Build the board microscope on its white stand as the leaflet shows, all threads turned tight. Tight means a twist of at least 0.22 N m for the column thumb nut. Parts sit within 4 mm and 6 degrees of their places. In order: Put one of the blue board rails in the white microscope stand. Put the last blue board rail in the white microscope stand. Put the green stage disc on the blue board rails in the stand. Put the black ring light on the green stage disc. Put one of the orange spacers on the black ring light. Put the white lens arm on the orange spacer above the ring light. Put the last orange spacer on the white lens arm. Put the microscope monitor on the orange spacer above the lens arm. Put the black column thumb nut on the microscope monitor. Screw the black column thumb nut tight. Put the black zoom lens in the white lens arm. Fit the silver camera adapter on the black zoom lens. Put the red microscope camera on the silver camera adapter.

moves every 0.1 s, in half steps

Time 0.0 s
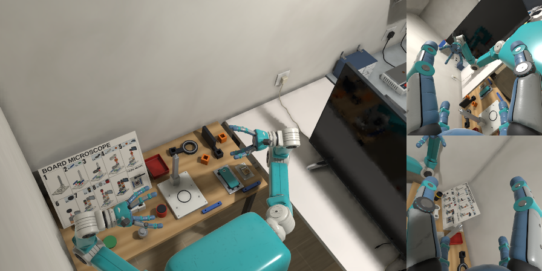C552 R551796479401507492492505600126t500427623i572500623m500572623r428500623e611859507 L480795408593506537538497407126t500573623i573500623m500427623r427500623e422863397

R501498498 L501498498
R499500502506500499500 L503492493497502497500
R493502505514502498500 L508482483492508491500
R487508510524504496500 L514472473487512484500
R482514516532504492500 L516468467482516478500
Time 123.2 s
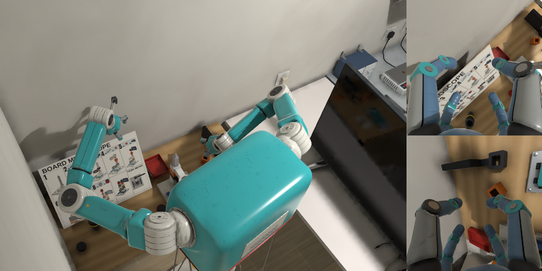C552 R536872528477583551460540417052t500467623i533500623m500533623r468500623e603793534 L434810500505587549582468547071t500543623i542500623m500458623r457500623e423786406

R501524498e518546491 L501524498e515556507
R503540500e521566486 L501538498e519574508
R500548500e521574484 L501546498e519578508
R500548500e518572484 L501548498e518576507
R501544498e517568485 L501544498e518570507
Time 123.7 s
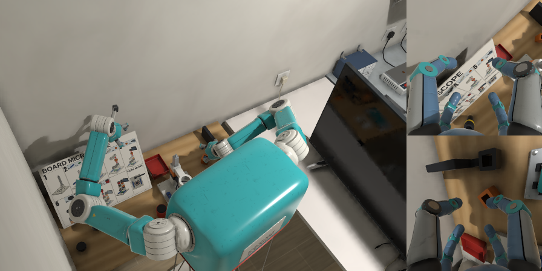C552 R536884528477583551460540417052t500467623i533500623m500533623r468500623e608809530 L434823500506587549582468547071t500543623i542500623m500458623r457500623e428804408

R501536498e516562487 L500536500e518566509
R501526498e516556490 L500524500e517560514
Re515538491 L501510498e516542513
Le511520506
hold
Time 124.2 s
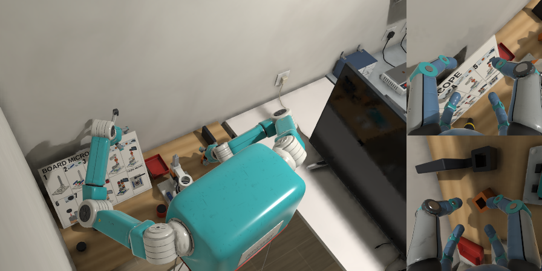C552 R536889528476583551460540417052t500467623i533500623m500533623r468500623e611821528 L435827500506587549582468547071t500543623i542500623m500458623r457500623e432816411

hold
hold
R497514507
R495532516498500499500
R493550518
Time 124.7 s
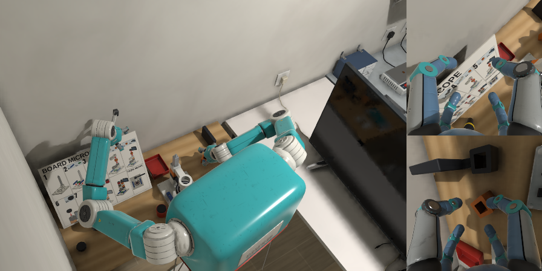C552 R535894530477583551460540417052t500467623i533500623m500533623r468500623e610822527 L435828500506587549582468547071t500543623i542500623m500458623r457500623e432817411

R494558513
R498550506
R500534500
R500516497
hold
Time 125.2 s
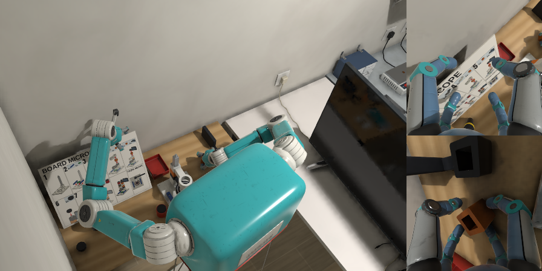C552 R534904531477583551460539417052t500467623i533500623m500533623r468500623e608827524 L435828500506587549582468547071t500543623i542500623m500458623r457500623e432817411

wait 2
Rt500505500i495500500m500495500r504500500
hold
Rt500505500i495500500
Rt500505500i495500500m500495500r504500500
Rt500505500i495500500m500495500r504500500
Rt500505500i495500500
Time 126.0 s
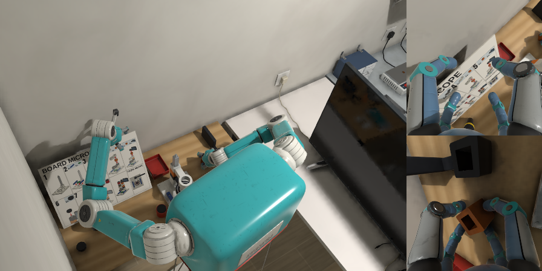C552 R534904531477583551460539417038t500475623i526500623m500526623r473500623e608827524 L435828500506587549582468547071t500543623i542500623m500458623r457500623e432817411

Rt500501500i499500500m500501500r504500501
Rt500502499i498500499m500498499r501500500
Rt500506498i493500497m500492497r506500498
Rt500507497i490500496m500489496r508500496
Ri491500497m500490497
Rr507500498
